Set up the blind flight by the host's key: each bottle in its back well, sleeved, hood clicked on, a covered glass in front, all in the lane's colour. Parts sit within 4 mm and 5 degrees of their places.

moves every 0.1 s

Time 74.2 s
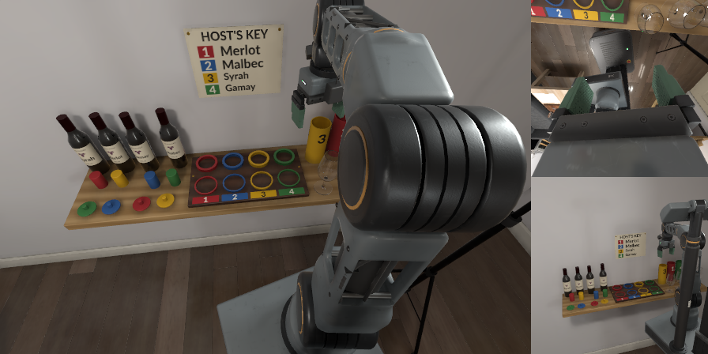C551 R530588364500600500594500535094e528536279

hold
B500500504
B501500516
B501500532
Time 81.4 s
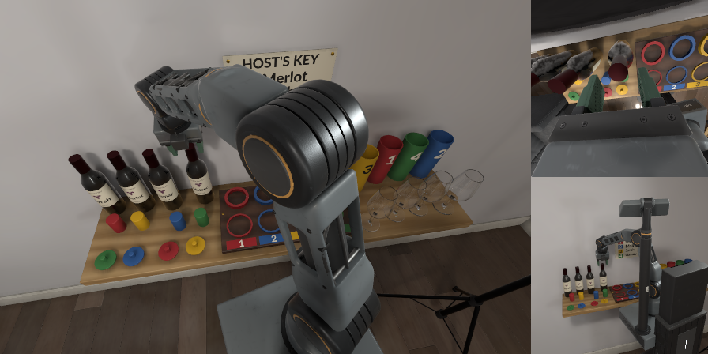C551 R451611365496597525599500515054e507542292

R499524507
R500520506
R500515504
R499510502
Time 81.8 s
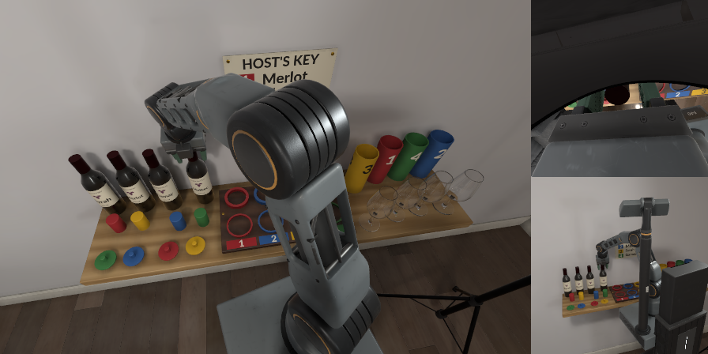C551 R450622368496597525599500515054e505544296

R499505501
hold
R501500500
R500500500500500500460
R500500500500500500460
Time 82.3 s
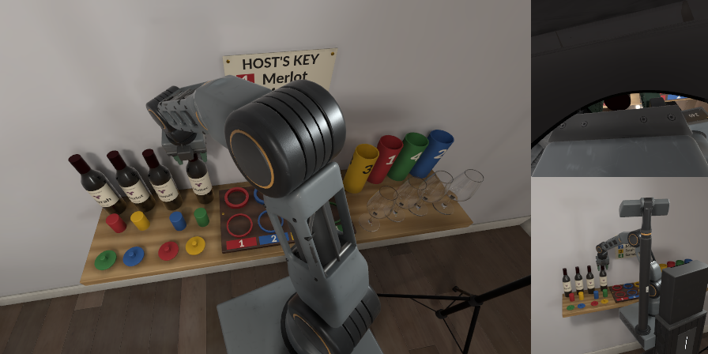C551 R450623368496597525599500515054e504544297

R500500500500500500460
hold
R500499500500500500460
R500500500500500500460
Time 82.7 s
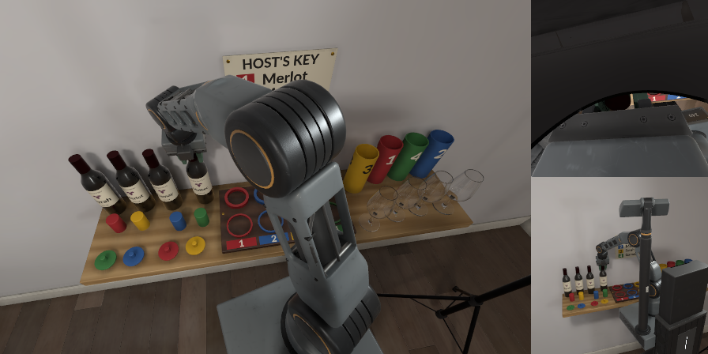C551 R450623368496597526599500515029e504544297

R500500500500500500467
hold
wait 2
R500494500
R502486500
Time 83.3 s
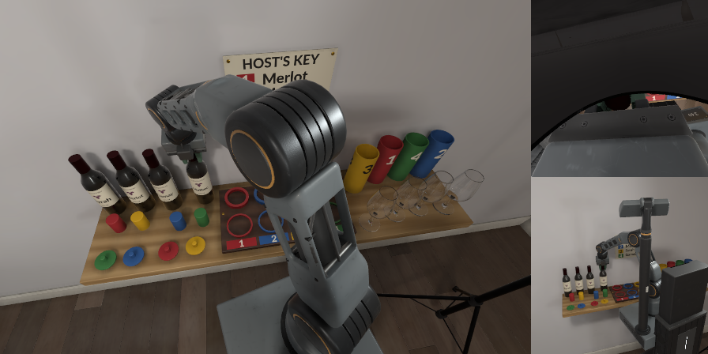C551 R451622368497597525599499515028e504544296

R508475500
R518468500
R533472500501498500500
R546481500501497500500
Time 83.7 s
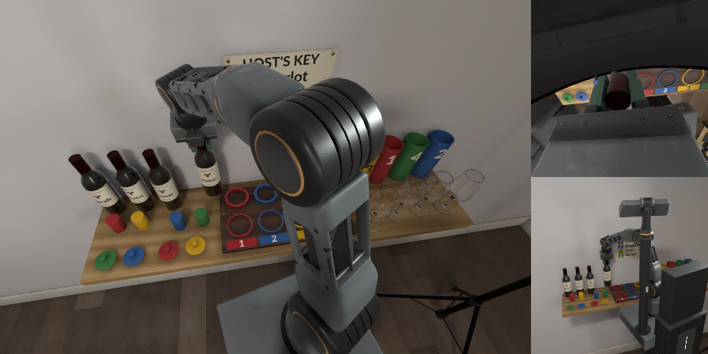C551 R459612368496597525599500516028e511540291

R553490499500497500500
R554495499500497500500
R555498500500497500500
R554499500500497500500
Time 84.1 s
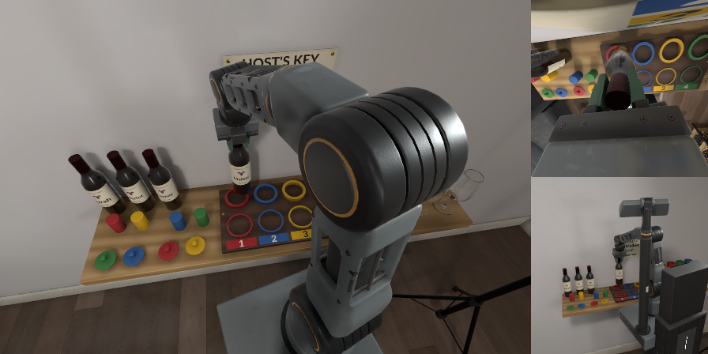C551 R485610367494597525598500522028e521537283

R547501500
R538504499500499499500
R524507500
R513508500
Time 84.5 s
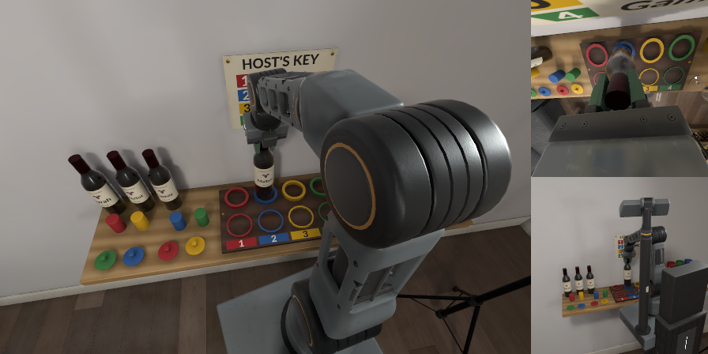C551 R500613367495597525597500523028e525536278

R505505500
hold
hold
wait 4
R500500500501500500500
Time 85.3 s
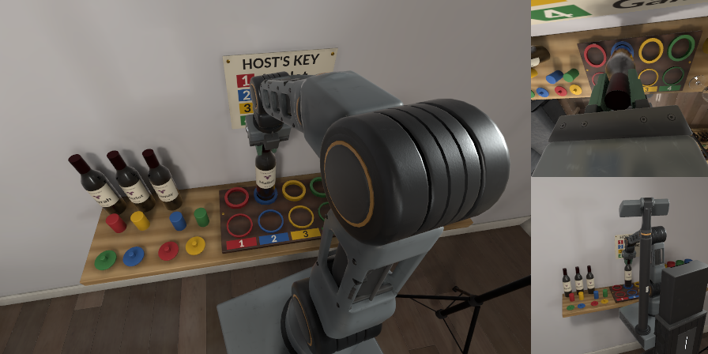C551 R500614367495597525597500523028e525536279

R500502500
R500504500
R500505500
R500506499
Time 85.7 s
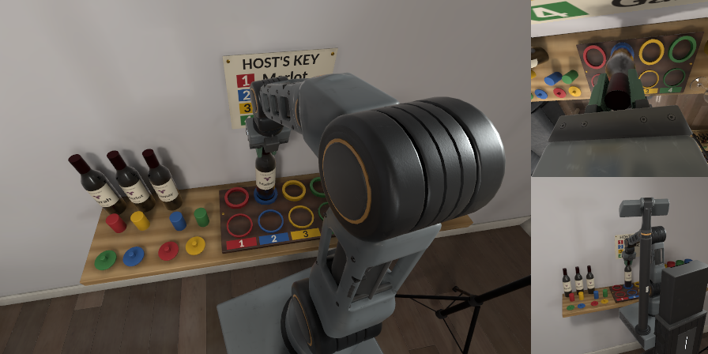C551 R500617367495597525597499523028e525536280

R500506499
R500504500
R500503500
hold
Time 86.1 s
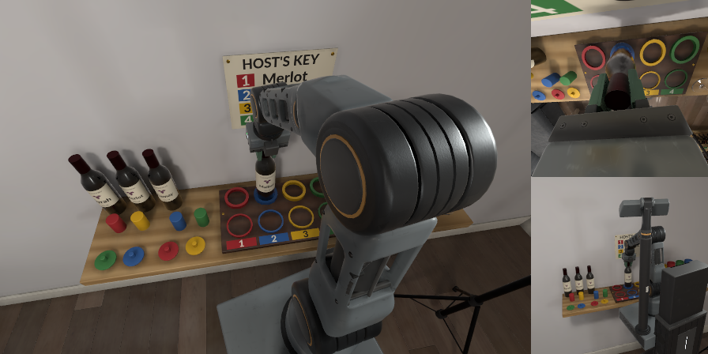C551 R500620367495597525597499523028e524537281

hold
hold
R500501500500500500520
hold
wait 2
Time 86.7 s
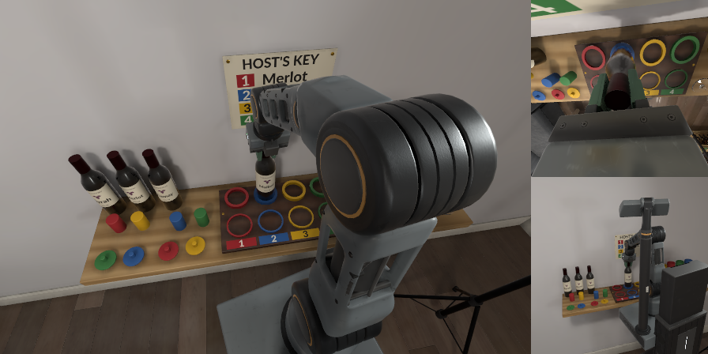C551 R500620367494597525597499523031e524537281

hold
hold
hold
hold
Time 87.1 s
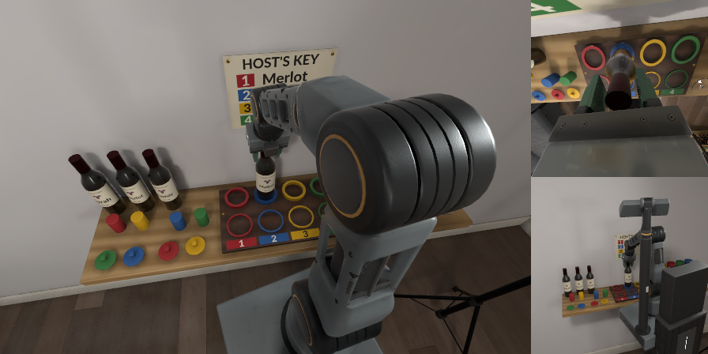C551 R500620367495597525597499523048e524537281

R500494500
R500486500
R500475500
R499468500
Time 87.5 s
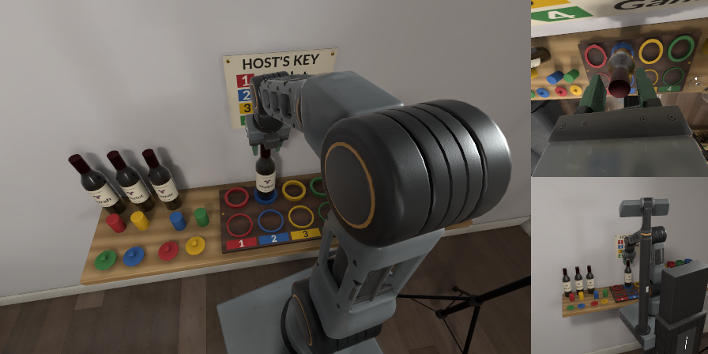C551 R500612367495596526597499523048e525536279

R491468499500499500500
R480474498
R466485497500497500500
R455494495500495500500
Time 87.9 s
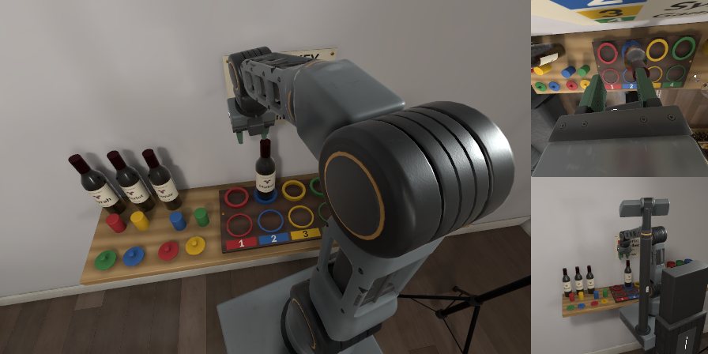C551 R489603366494597525596499527048e525536277

R450501494500494500500
R449504494500494501506
R449505494500494501500
R449506494500494501500
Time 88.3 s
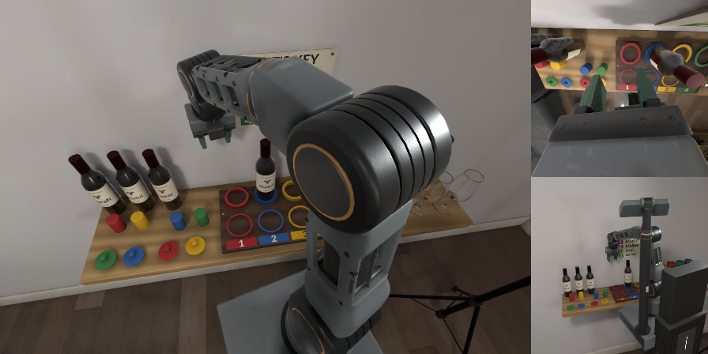C551 R466604364491596525594499535048e519537283

R449506494500494500500
R449506494500494500500
R449506494500493501500
R450505494500493501500
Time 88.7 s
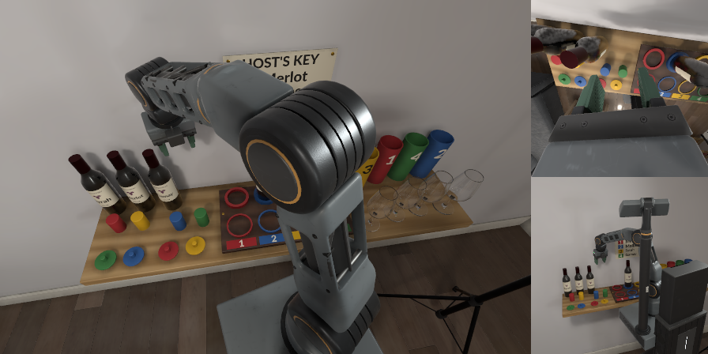C551 R444606361489597524590499544054e509541290

R453505495500495501500
R458505496500497501500
R470504497
R482502498
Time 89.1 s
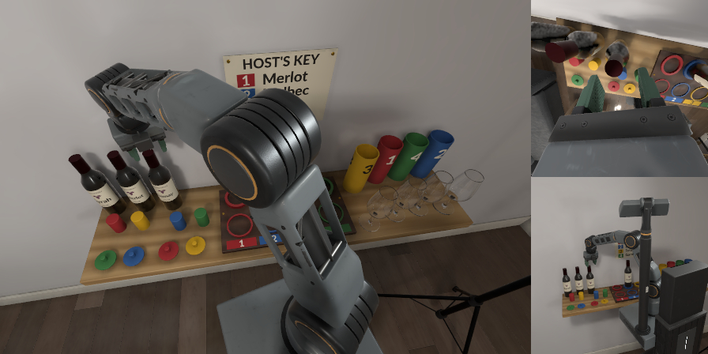C551 R428608360488597523588499548054e498545295

R492501499
R498500500
hold
hold
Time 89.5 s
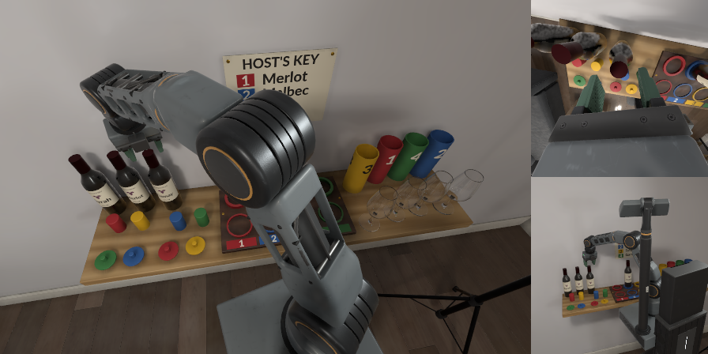C551 R426608360487596523588500548054e497546295

hold
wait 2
R500504501
R499510502
R498518505
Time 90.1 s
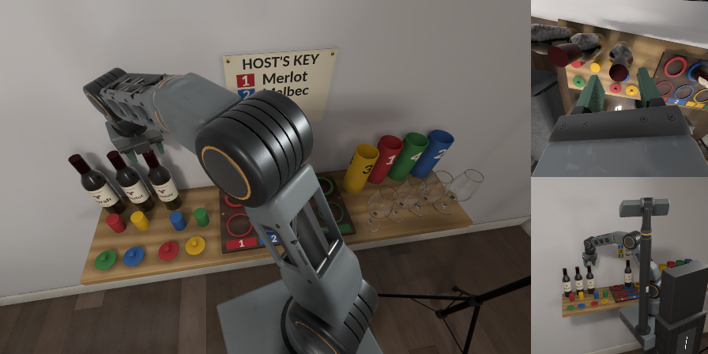C551 R426611360487596523588500548054e497547296

R497524506499500499500
R497525506
R497520505
R498514503
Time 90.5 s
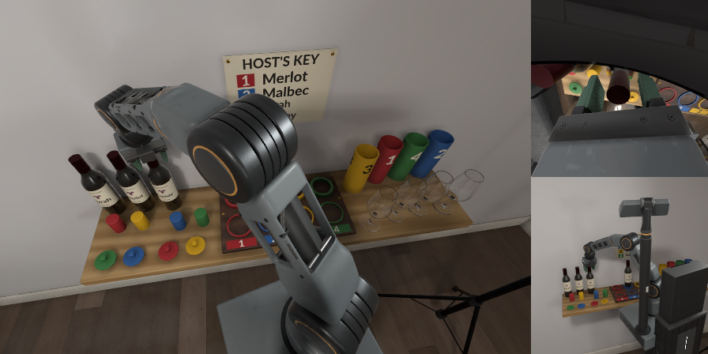C551 R425621363488597522588500548054e493550299

R499510502
R499506501
hold
hold
R501499500500500500460
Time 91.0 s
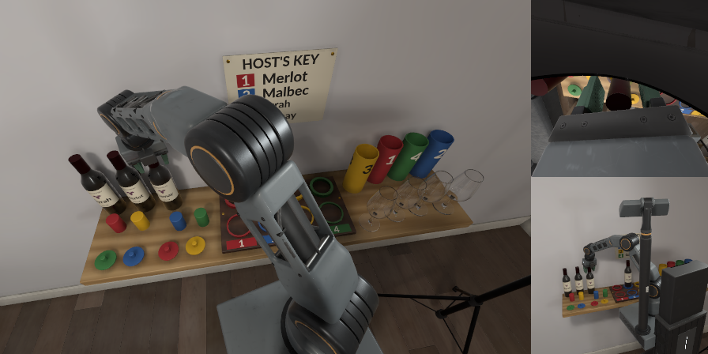C551 R424623363488597522588500548054e492550300

R501500500500500500460
R500500500500500500460
R500500500500500500460
R500500500500500500460
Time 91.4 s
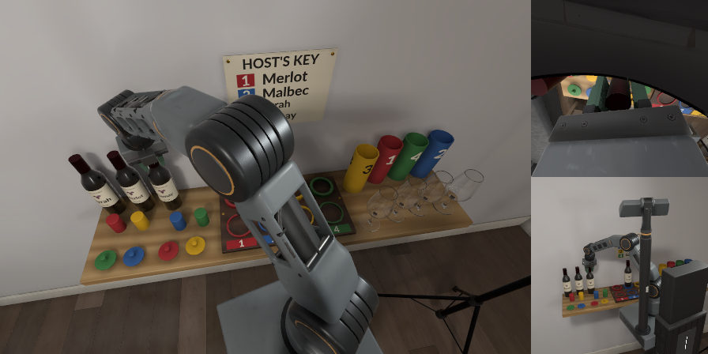C551 R424623363488597522588500548028e492550300

hold
hold
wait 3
R500494500
R501486500
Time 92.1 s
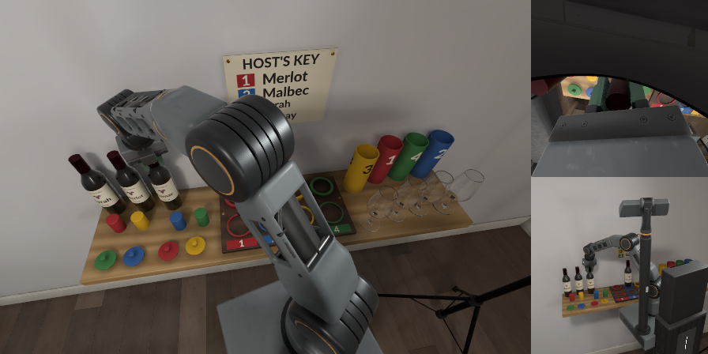C551 R425622363489597522588499548028e492550300

R503474499
R508467497501500501500
R521464493501501501500
R534467489500502500500
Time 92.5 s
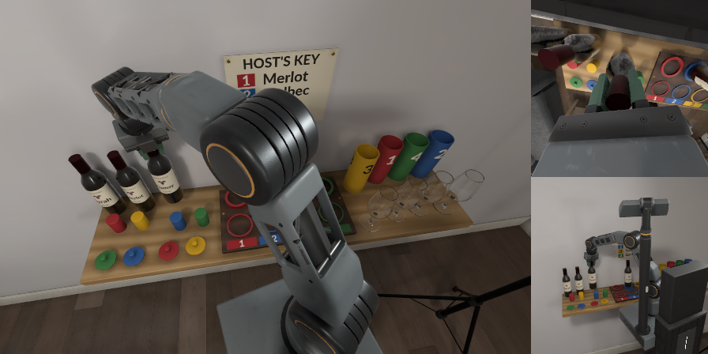C551 R431609361488597523588500547028e498546296

R544477485500504500500
R548488484500506500500
R550494483500508500500
R551498483500509500500
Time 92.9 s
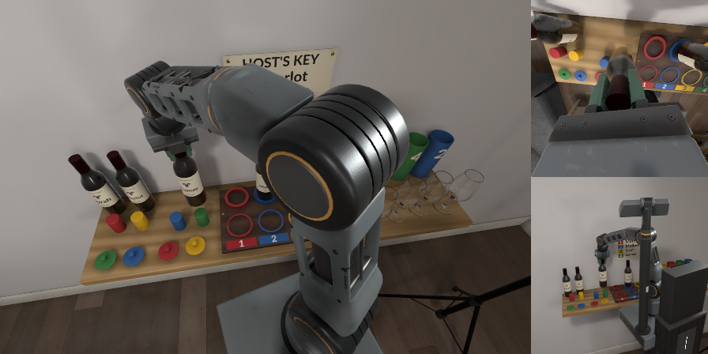C551 R452605353490597524593500538028e513538285

R550500483500509500500
R550499483500509500500
R551499483500510500500
R551499484500510499500
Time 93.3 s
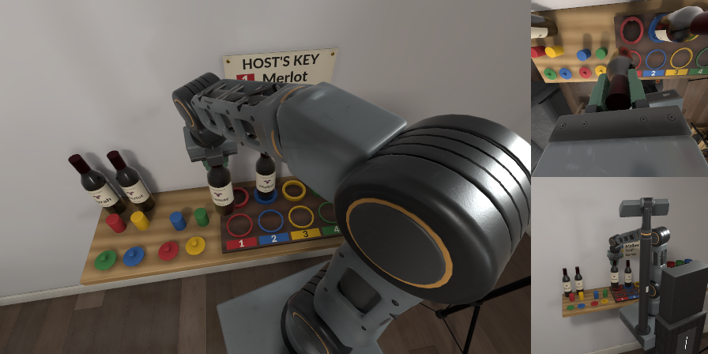C551 R474605346494597525597500524028e527536271

R552499490500509499500
R552499497500509500500
R552500506500510500500
R550499513500510500500
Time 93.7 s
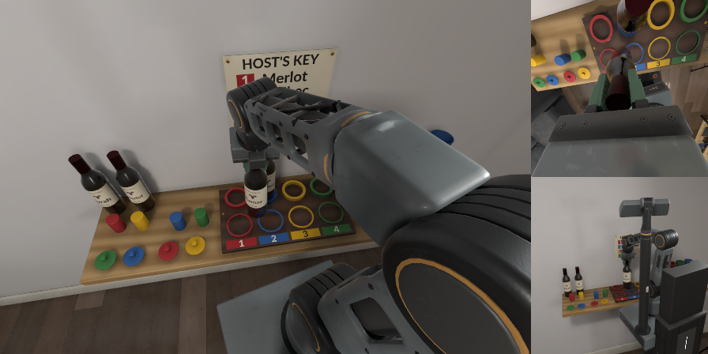C551 R497606346497597526599500510028e533537259

R548499521500510500500
R546499526500510500500
R545499529500509499500
R545499530500509499500
